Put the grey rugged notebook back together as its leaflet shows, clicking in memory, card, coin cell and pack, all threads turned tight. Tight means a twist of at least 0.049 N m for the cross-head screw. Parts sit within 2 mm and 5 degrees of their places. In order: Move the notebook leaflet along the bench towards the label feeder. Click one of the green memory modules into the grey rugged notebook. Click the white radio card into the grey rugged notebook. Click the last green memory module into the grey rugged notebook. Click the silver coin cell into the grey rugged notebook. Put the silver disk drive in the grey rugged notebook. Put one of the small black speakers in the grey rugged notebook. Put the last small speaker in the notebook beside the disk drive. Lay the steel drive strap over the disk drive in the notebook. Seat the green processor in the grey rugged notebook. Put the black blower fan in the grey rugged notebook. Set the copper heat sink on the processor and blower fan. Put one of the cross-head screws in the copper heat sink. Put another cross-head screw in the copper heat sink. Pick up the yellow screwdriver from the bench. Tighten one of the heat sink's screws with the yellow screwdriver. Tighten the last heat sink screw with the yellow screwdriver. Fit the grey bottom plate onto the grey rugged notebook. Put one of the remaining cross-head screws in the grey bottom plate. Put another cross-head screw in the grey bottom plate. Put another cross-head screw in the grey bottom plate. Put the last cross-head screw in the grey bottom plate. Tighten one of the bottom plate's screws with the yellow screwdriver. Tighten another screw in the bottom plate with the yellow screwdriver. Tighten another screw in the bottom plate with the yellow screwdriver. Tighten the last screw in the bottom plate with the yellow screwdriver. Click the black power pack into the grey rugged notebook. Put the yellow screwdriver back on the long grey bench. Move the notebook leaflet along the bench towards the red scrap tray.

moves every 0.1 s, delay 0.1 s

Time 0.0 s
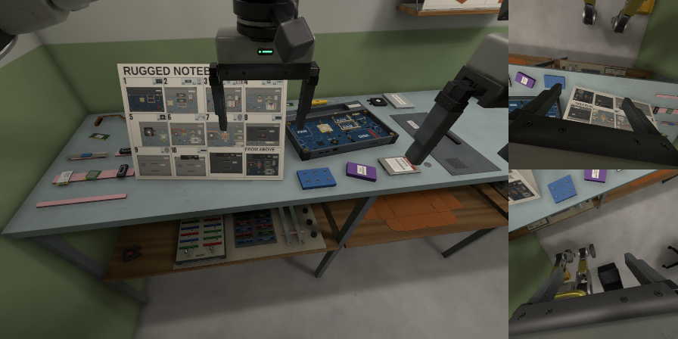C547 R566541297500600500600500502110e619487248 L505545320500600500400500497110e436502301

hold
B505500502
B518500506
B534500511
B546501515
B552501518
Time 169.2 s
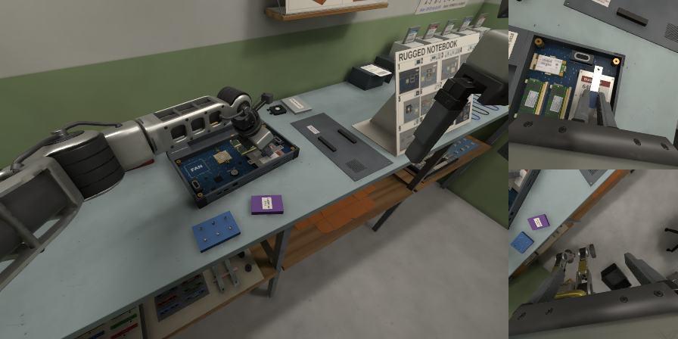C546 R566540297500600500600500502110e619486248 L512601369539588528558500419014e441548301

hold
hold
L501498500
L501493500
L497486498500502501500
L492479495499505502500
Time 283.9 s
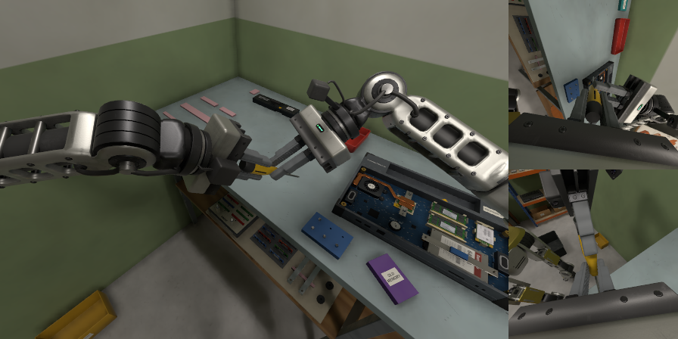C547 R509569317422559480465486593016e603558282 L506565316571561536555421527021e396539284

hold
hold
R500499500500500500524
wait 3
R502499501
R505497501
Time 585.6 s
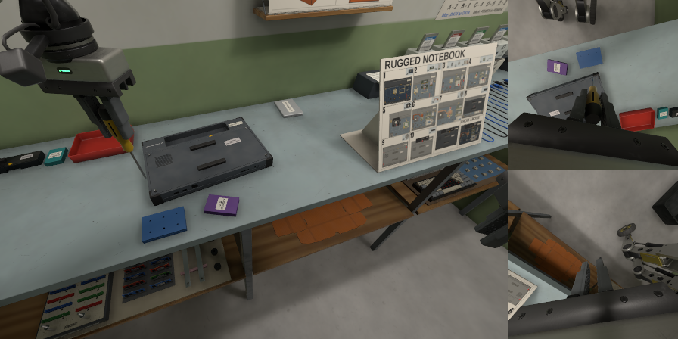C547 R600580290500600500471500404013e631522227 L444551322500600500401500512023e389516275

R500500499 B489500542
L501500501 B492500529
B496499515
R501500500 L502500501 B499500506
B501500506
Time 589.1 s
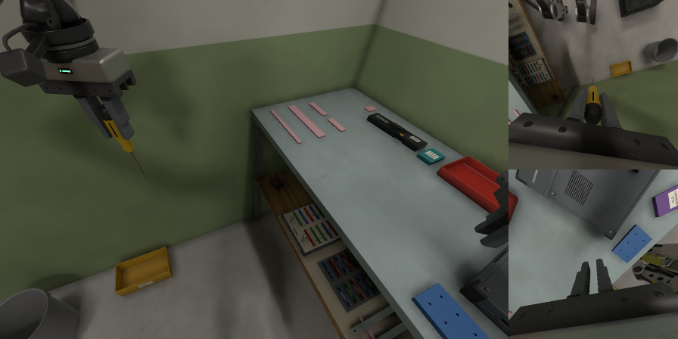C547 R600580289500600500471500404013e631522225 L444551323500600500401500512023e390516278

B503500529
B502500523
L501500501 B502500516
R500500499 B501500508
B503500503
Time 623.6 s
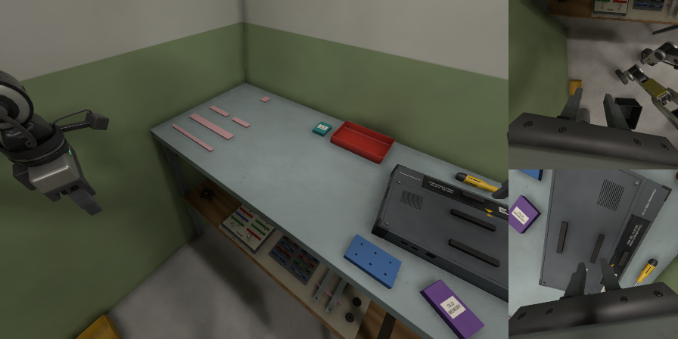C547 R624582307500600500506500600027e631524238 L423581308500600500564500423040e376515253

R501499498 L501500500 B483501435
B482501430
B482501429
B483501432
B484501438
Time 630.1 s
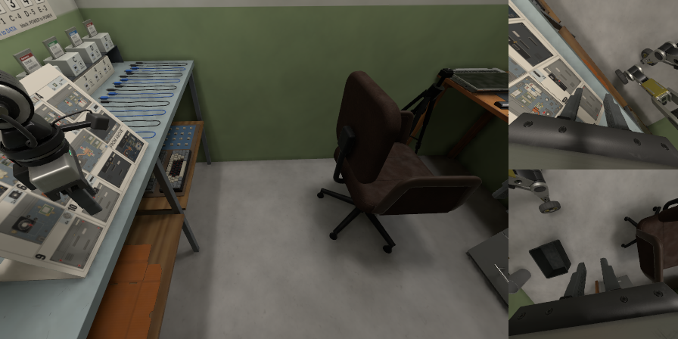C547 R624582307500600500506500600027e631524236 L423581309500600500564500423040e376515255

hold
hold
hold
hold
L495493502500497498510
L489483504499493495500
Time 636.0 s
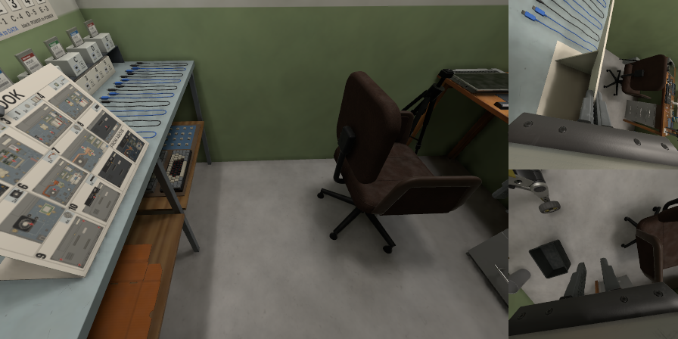C547 R624582307500600500506500600027e632524236 L380550339541575551587450503003e372520241

L502473499
L504468496
L509471491
L515477487
L515487486
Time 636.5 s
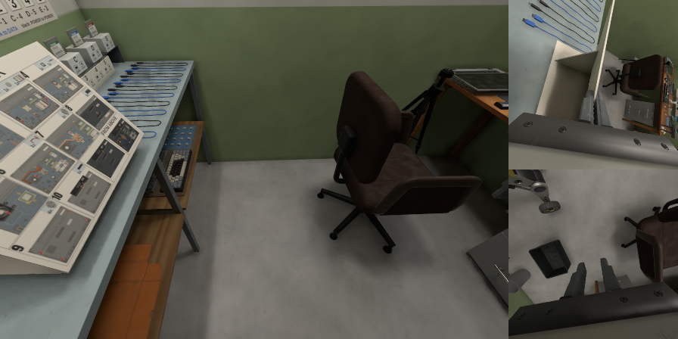C547 R624582307500600500506500600027e632524236 L382537337541576551587451502003e373517241

L513494488
L508499492
hold
hold
L499499500500500499500
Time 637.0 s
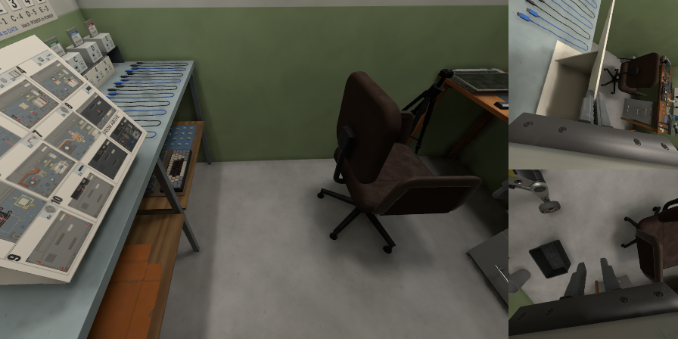C547 R624582307500600500506500600027e632524236 L388533332541575551587451502003e372520237

hold
L500499500 B499500500
B495500500
B487500500
B478500500
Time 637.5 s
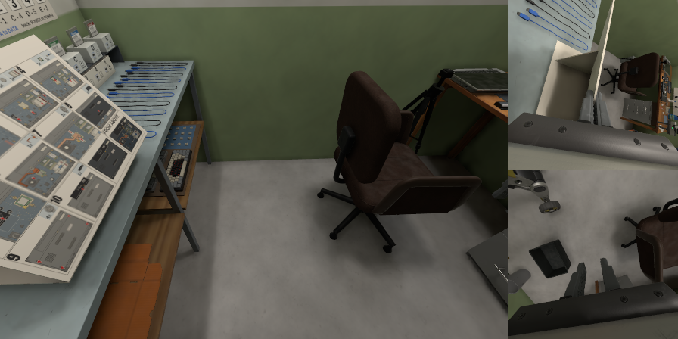C547 R624582307500600500506500600027e632524235 L387533332541575551587451502003e372520237

B469500499
B461500499
B454500499
B447500499
B442500499
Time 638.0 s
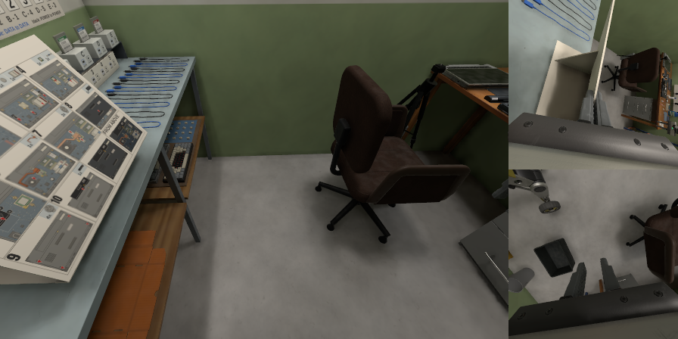C547 R624582307500600500506500600027e632524233 L387533332541575551587451502003e372520234

B437500498
B433500498
B431500498
B430500499
B430500499
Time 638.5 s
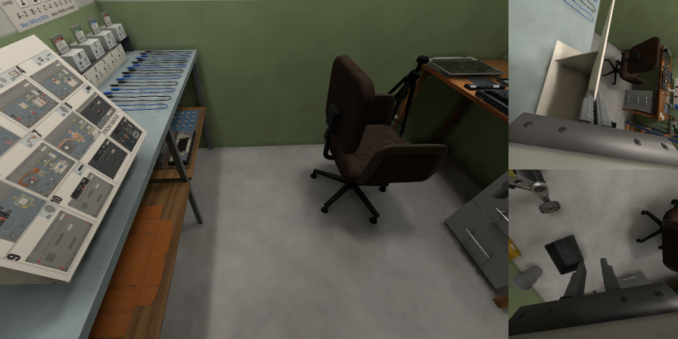C547 R624582307500600500506500600027e632524236 L387533332541575551587451502003e372520237

B431500499
B434500498
B437500498
B442500499
B448500499
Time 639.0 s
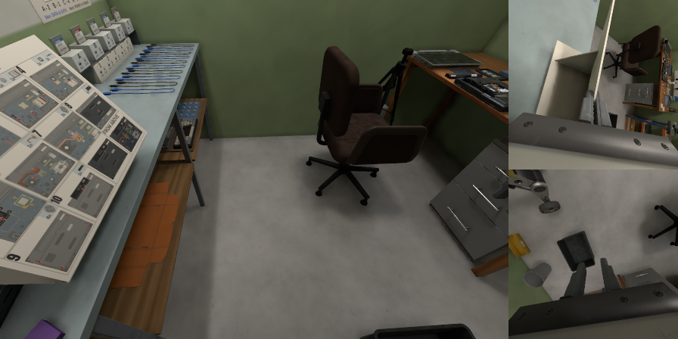C546 R624582307500600500506500600027e632524232 L387533332541575551587451502003e372520234

B454501499
B461501499
B469500499
B478499499
B488500500
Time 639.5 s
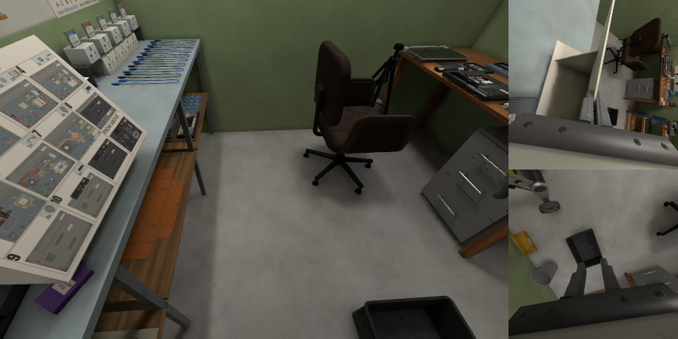C546 R625582307500600500506500600027e632524236 L387533332541575552587451502003e372520238

B496500502
B498500508
B497500519
R500500500 B494500532
L499499498 B491500543
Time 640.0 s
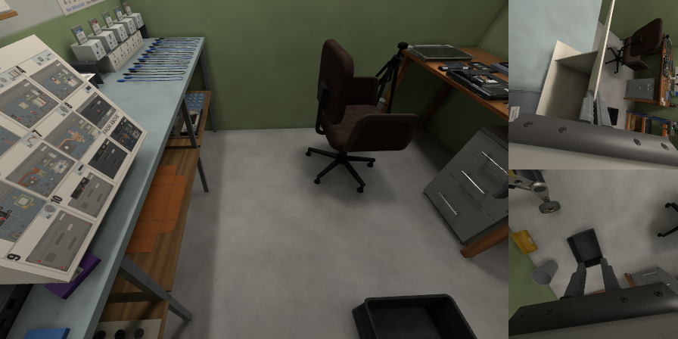C547 R624582307500600500506500600027e631524236 L387533332541575551587451502003e372519235

B489500553
L499499498500500499500 B488499561
R499500500 B487499568
B486499574
B485499577
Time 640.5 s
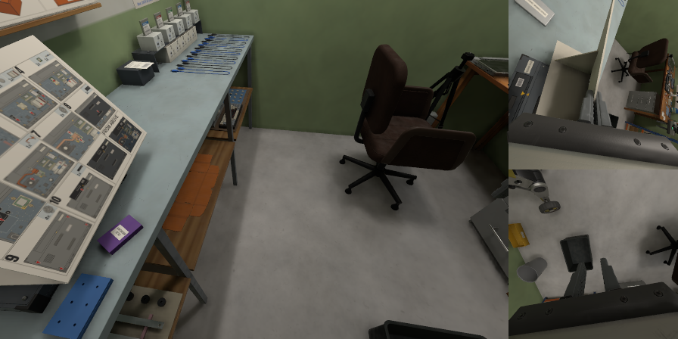C547 R624582307500600500506500600027e631524239 L387533332541575551587451502003e371520233

R500499500 L500499499 B485499578
B486499576
B486499573
B487499568
B489499562
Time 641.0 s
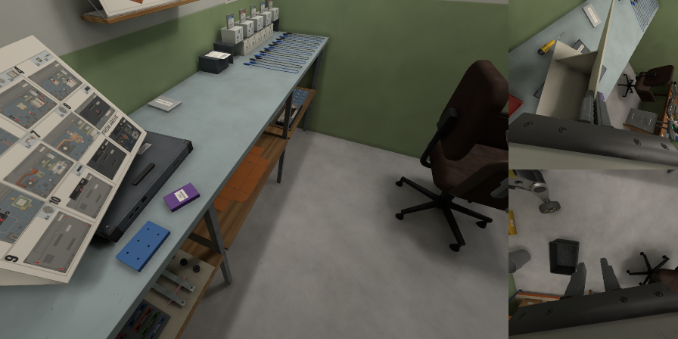C547 R624582308500600500506500600027e631524239 L387533331541575551587451502003e372520233

B490499553
R501501500 B492500543
L501499501 B494500532
L501499501 B496500520
R501501499 L502500501 B498500508
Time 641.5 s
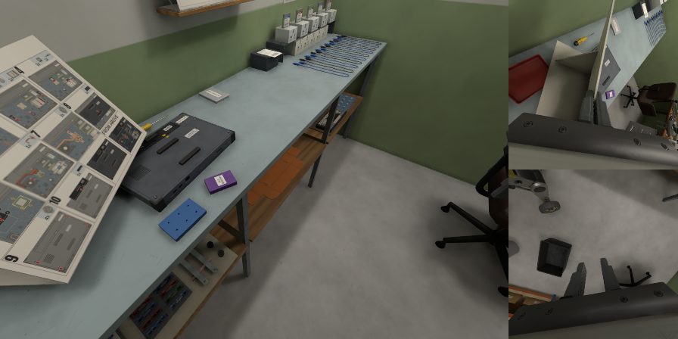C546 R624582308500600500506500600027e631524237 L387533331541575551587451502003e372520236

L502499501
hold
R500500500
hold
hold
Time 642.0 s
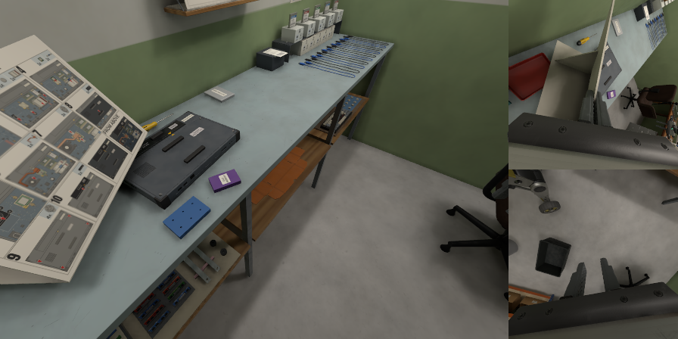C547 R624582307500600500506500600027e632524236 L387533332541575551587451502003e372519237

L500499491500505499500
L499499480500512499500
L498500463500522500500
L498500449500531500500
L497500439500536499500
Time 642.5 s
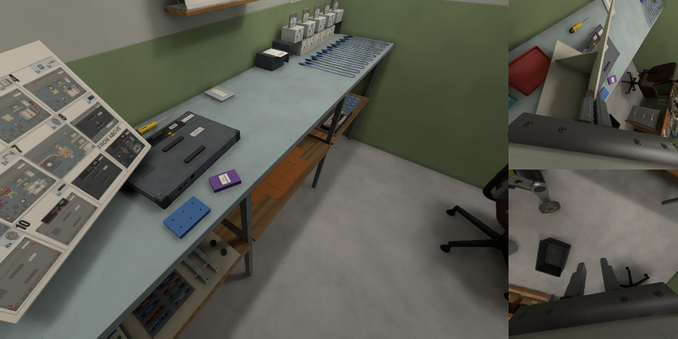C547 R624582307500600500506500600027e632524236 L387534320552576539585451481003e372521235

L496500438501536499500
L497501458501525499500
L499501481500511499500
L500502492499505499500
L500502494499504499500
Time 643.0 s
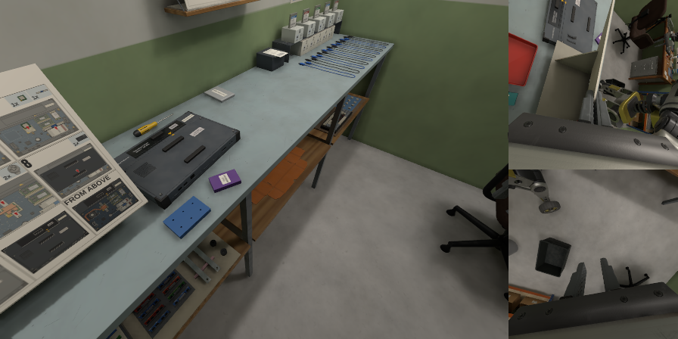C547 R624582307500600500506500600027e632524236 L386534299565575514568451446003e371524230

L499501494499503500500
L499501494500503500500
L500501494500503500500
L500501494499503499500
L499502493499504499500
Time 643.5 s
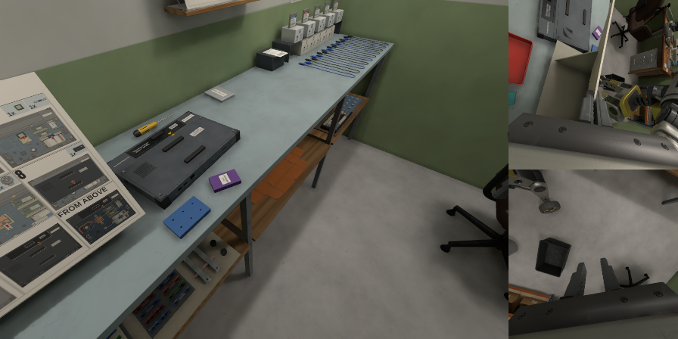C547 R624582307500600500506500600027e632524236 L385535296566575509565451442003e371525230

L499502493500504500500e500499498
L499501494500503500500
L500505495499503500500
L500512496
L500516498
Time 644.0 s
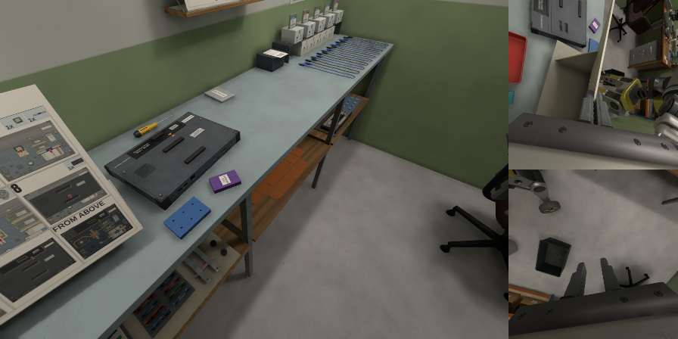C547 R624583307500600500506500600027e632524236 L385538293566575504561450438003e371526229

L500516499500501499500
L500513500
L500508500
L500504499
hold
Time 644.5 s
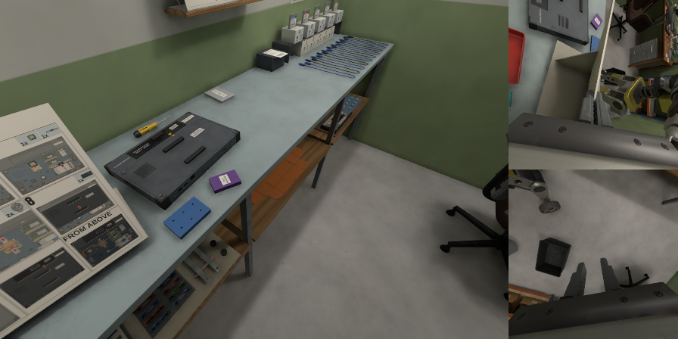C547 R624582307500600500506500600027e632524236 L385545292566575504560450437003e372528226

L500500500
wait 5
L501498500
hold
L500499500
hold
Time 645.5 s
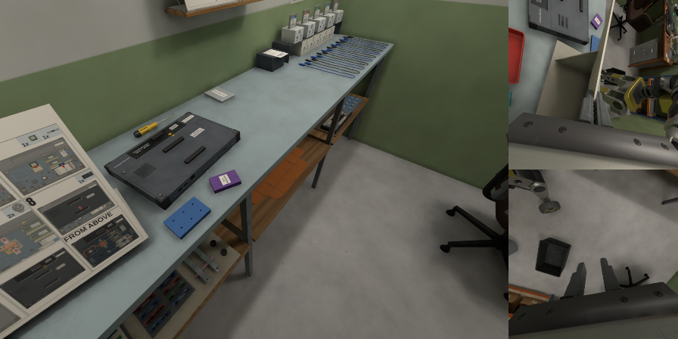C547 R624582307500600500506500600027e632524236 L385545292566575504560450437003e372528226

hold
L500501500
L500503500
L500503500
L500503500
L500505500
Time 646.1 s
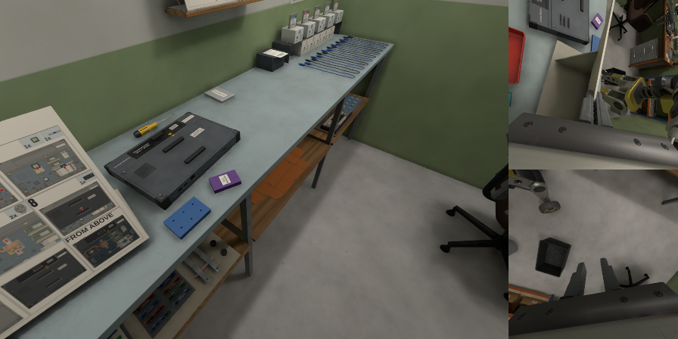C547 R624582307500600500506500600027e632524236 L385547293566575504560450437003e372528226

L500507499
L500507499
L500507500
L501505500499500500500
L500503500
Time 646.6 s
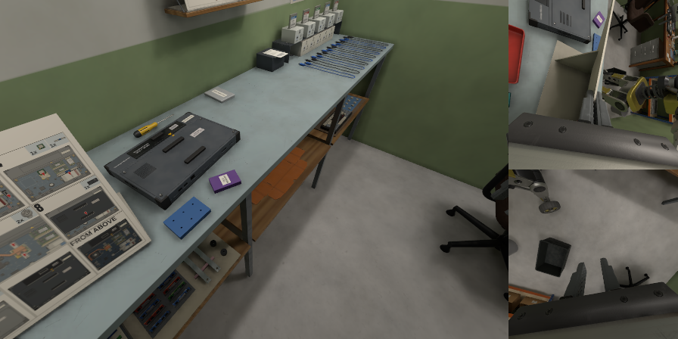C547 R624582307500600500506500600027e632524236 L385550293566575504560450437003e372529225

L500502500
L500503500501500500540
L500503500501500500540
L500501500500500500525
hold
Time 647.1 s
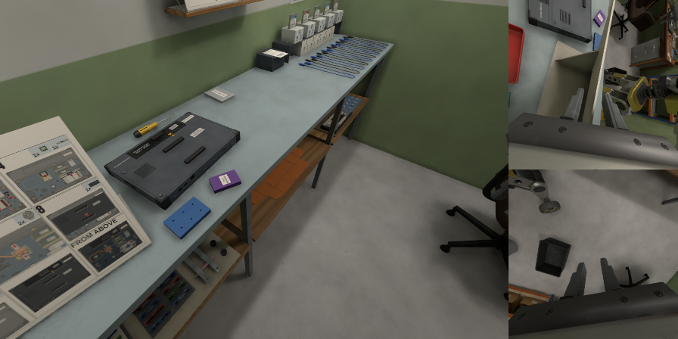C547 R624582307500600500506500600027e632524236 L385552293566575504560450437043e372529225

hold
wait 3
L498497500
L494493500
L490488499
L487484499
